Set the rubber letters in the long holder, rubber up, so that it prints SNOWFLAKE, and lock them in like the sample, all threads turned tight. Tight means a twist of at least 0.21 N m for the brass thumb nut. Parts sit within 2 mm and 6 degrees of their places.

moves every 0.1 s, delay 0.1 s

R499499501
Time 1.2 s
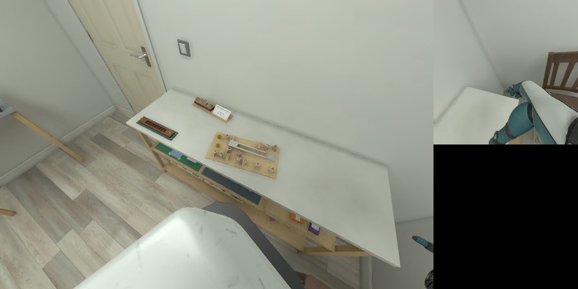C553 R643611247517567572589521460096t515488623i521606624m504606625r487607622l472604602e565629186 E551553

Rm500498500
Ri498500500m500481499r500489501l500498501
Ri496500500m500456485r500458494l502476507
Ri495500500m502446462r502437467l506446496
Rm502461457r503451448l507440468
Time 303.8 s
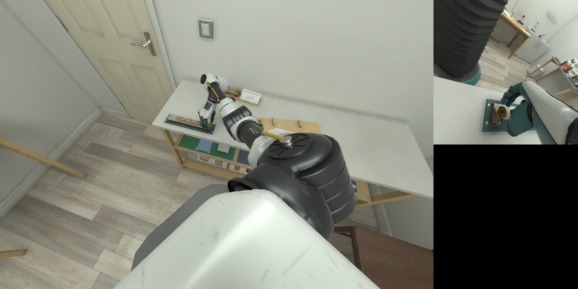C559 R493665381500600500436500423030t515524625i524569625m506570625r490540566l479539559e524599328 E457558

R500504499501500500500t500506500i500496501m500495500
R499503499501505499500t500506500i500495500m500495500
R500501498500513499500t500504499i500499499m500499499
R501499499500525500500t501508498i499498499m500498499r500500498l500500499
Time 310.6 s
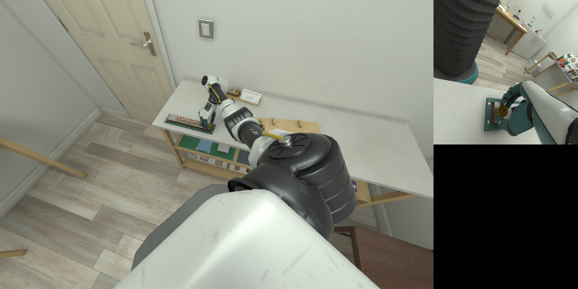C559 R493666382500600500428501430023t515527624i524565625m507565625r490540566l479539559e525600327 E457558

R501498498500543500500t502514497i499494499r500500497
R500498498500548500500i499493498m500494498r500500497l501501497
R500497498500551501500r500500497
R499497498501552501500t502512497i499492498m500493498r500500497l500500498
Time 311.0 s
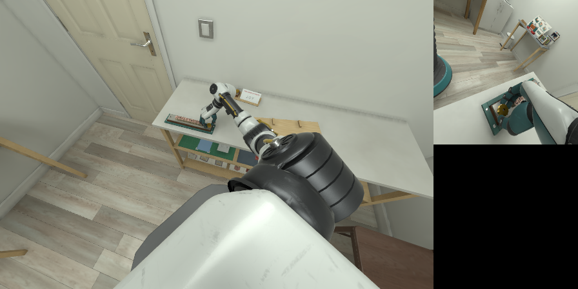C559 R493667381502600500402502481020t514529624i524565625m506564624r490540562l479540556e543610318 E457558

R500497499501551501500r500500497l500500498
R499498499501552501500l500500498
R499498499501552501500r500501497l500501498
R499498499501552500500
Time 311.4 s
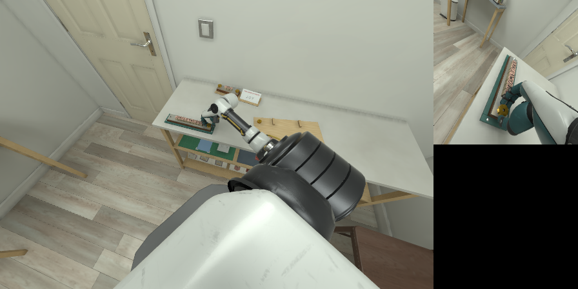C559 R492667381501600499416501555020t514529624i524564625m506564625r490540558l479540553e555619302 E457558

R500498499501553500500
R500498499501555500500t503513497r499501499l500501499
R500498499501558499500
R499498499501561499500
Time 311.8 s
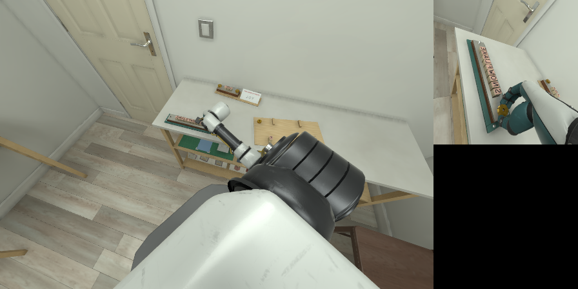C559 R493667381499600499474501597020t515529624i524565625m506564625r490541557l478542551e544626291 E457558

R499498500501563498500t503513496r500502499
R499498500500563499500
R499498500500563499500
R500498499500563499500
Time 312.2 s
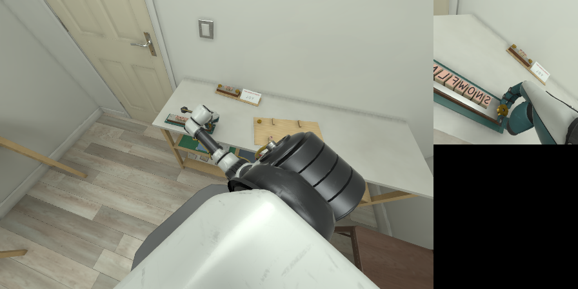C559 R493667382499600500545501589020t515529624i524564625m506564625r490543556l478542551e527627290 E457558

R500498499500563498500
R500498499500562498500
R500498499500559499500
R500498499499555499500m500495498
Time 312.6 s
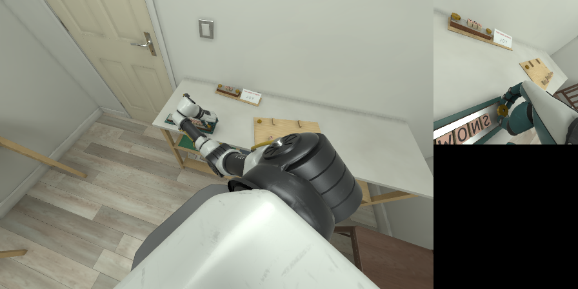C559 R493667382500600501596500528020t515529624i524564625m506563624r490543556l478542551e509618301 E457558

R500497499499547499500
R500497499499529499500
R501497498500512500500
hold
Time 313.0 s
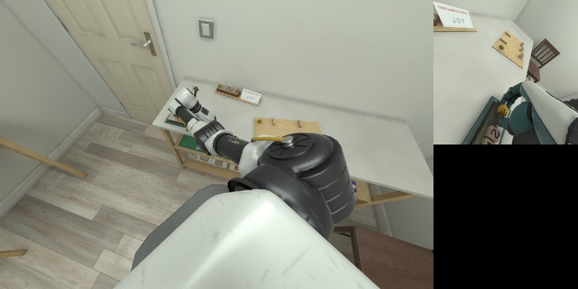C559 R493667381501600500597499476020t515529624i524564625m506564625r490543556l478542551e500603315 E457558

hold
R500496499500493500500t502513497m500496499
R500494499500484500500t501506498i499497499m500498499
R500492498500468500500t500499500i500501500m500501500
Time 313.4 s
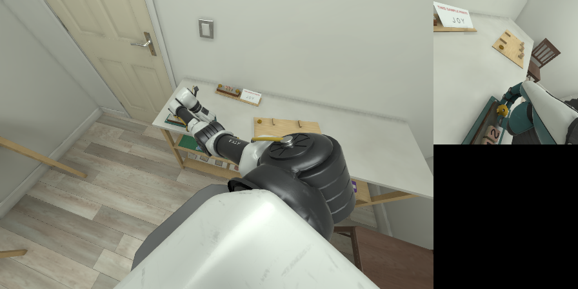C559 R493666381500600500598500480020t515529624i524564625m506564625r490543556l478542551e500604314 E457558

R500491498500454500500t499497500i500502500m500503500
R500493498500443499500t499497500i500503500m500504500
R500496499500439499500
R500499499500439499500i500502500m500502500r500498504l501498502
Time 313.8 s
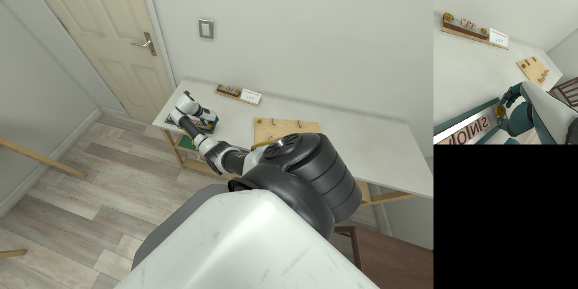C559 R493664381500600500591500541026t515525624i524567625m506567625r490543556l478542551e508617303 E457558

R501499500500439500500m500502500r500499504l501498503
R501499499501438500500i500501500r500498507l500498506
R500498499501438501500r500500504
R499498499500438501500r500500503
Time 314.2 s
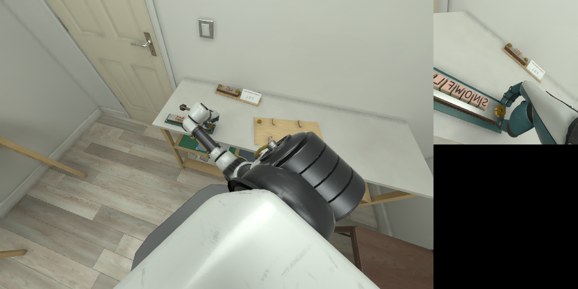C559 R493664382501600500522500597029t515525624i524569625m506569625r490541563l478539557e530628290 E457558

R499498500500437501500r500500502l501500502
R499498500500439501500r500500502
R500499500500442501500l501500502
R499498500499445501500r500499501l500500501
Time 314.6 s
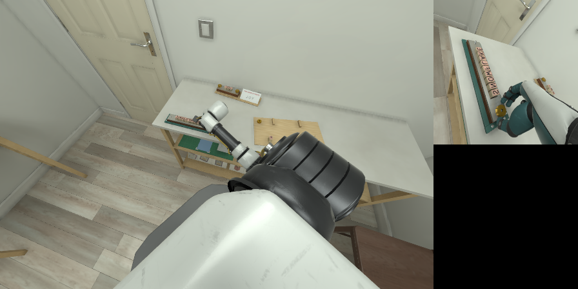C559 R493664382501600500452500588029t515525624i524569625m506569625r490541565l479539559e546625293 E457558

R499499499499447501500r500499501
R499498500499448501500
R499498500499448501500
R499497500499449501500
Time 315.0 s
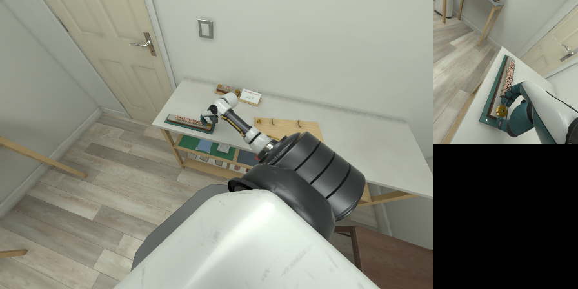C559 R492665381502600501406501534029t515525624i524569625m506569625r490540566l479539560e556617305 E457558

R499498500498448501500
R500498500498445500500
R499498499498448500500
R498498498499454500500
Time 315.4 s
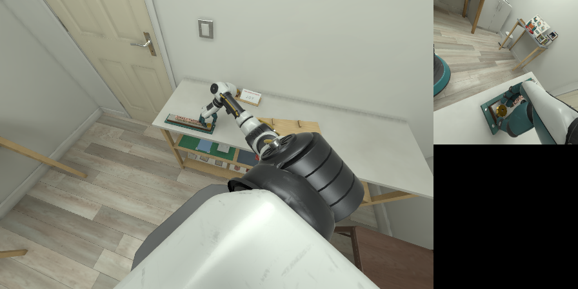C559 R493665382501600501406501465029t515525624i524569625m506569625r490540566l479539560e545610317 E457558

R498499498499460500500
R499499497499467500500
R499497497498480500500
R500497497
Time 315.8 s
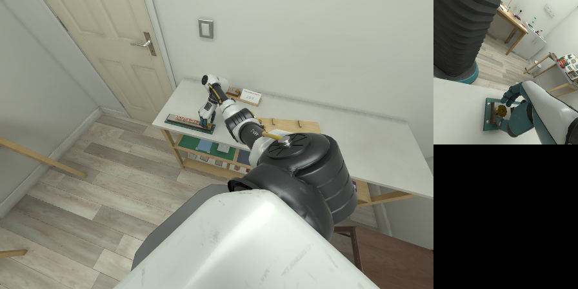C559 R493665382500600501435501424029t515525624i524569625m506569625r490540566l479539560e526601327 E457558

hold
hold
hold
hold
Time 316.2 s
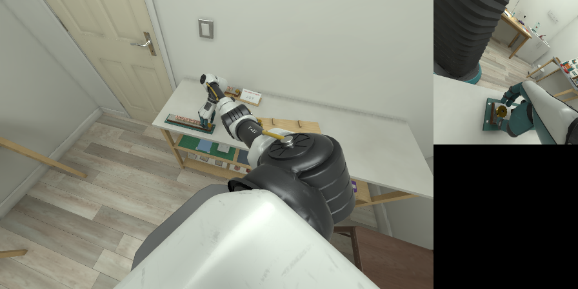C559 R493665382500600500437500422029t515525624i524569625m506569625r490540566l479539560e522598328 E457558

R500500498t500504500i500496500m500496500
R500503498501501500500
R500503498501506500500i500496500m500496500
R500500497501514500500t501500500i499500500m500501500
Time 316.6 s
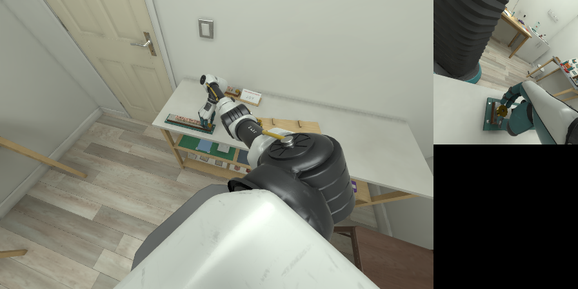C559 R493666382500600500436500423024t515527624i524566625m506566625r490540566l479539560e522598328 E457558

R501499498500526500500t501506499i499498500m500499500r500500499l500500499
R501498498500536500500t501512497i499495498m500496498r500500497l501500497
R501498499500544501500t502515496i499493498m500494498
R501498498501549501500r500500497l501501497
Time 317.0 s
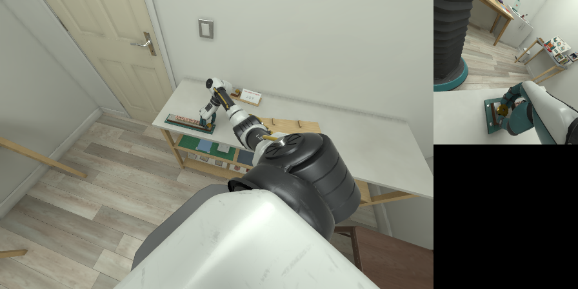C559 R493667382501600500413501451021t514529624i523565625m506565624r490540564l479539558e533606323 E457558

R500497498501553501500t503513497i499492498m500494498r500500497l501500497
R499497498500552501500i499491498l500500498
R499498498500551501500r500500497l500500498
R499498499501550501500l500500498
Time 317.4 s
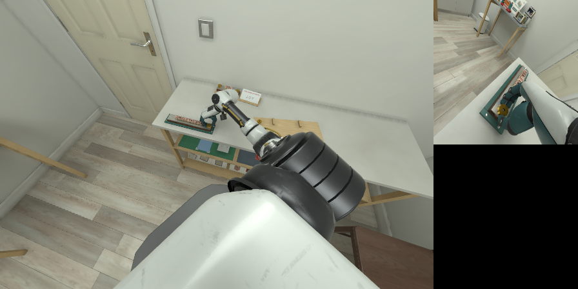C559 R493667381501600500402501517020t514529624i524565625m506565624r490540560l479539555e552614311 E457558

R499498499501550501500r500501497l500501498
R500497499501551500500
R499498499501552500500
R499498499501555499500t504513496r499501499l500501499
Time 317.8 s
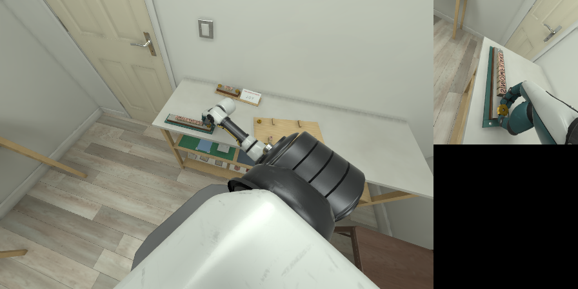C559 R493667381500600499433501574020t514529624i524565625m506565625r490541557l479540552e554621299 E457558

R499498499501559499500
R499498499501561499500
R499498500501562499500r500502499l500501499
R499498500501563499500
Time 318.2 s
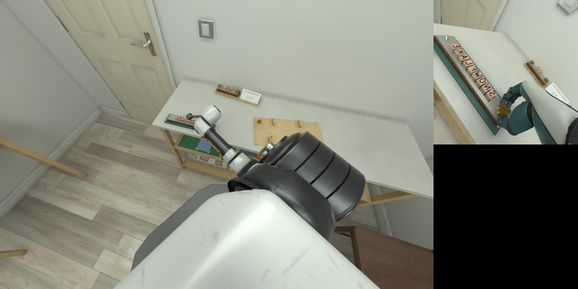C559 R493667381499600500505500600020t515529624i524565625m506565624r490542557l478541552e538628290 E457558

R499498500500564499500
R499498500500563499500
R499498500500563499500
R499498499500562499500
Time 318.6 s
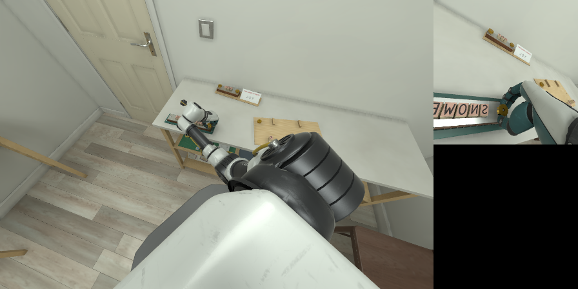C559 R493667382499600500577501563020t515529624i524565625m506564624r490543556l478542551e518624295 E457558

R499497499499559499500
R500497499499555499500
R500497499499546499500
R500497499500528499500
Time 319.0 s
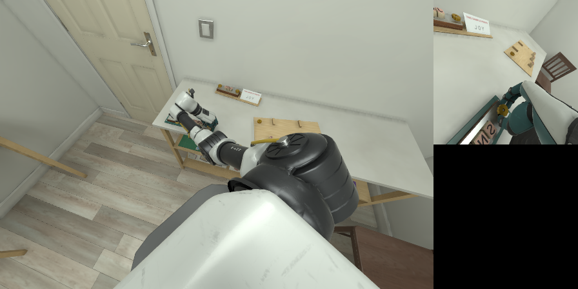C559 R493667382500600501600500492020t514529624i524565625m506564624r490543556l478542551e503610309 E457558

R501497498499511500500
Rt504511498i499493498m500496499
Rt504509498i499494498m500497499
Rt503510498
